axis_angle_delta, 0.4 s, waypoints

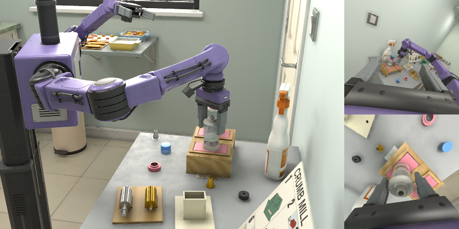R 539 -318 143, 1 0 -100, -56 83 -1, 63. L 368 145 403, 45 -89 -7, -86 -46 21, 94. Base. Camera 264 -1373 662, 13 91 -40, 99 -15 0

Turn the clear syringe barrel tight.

right position: 0.0 0.0 0.1; rotation: -0.01 0.00 1.00 32.9
left position: -0.1 0.0 0.0
base: 0.0 0.0 0.0
